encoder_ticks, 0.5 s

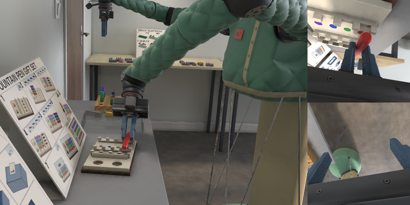R joints 127 94 -114 116 -86 102 -137, 551 -633 305, 0 0 -100, -34 -94 0, 110. L joints 100 29 -127 112 62 -96 -29, 726 197 58, 32 63 -71, -89 46 0, 14. Torso joints 647. Camera 1089 1123 422, -42 -87 -25, -91 42 5
3492,3112,756,3364,1064,3214,488,110,3190,2376,604,3326,2752,960,1716,14,647

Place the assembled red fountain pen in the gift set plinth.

3492,3113,757,3364,1065,3215,488,110,3178,2368,592,3316,2742,973,1726,0,647
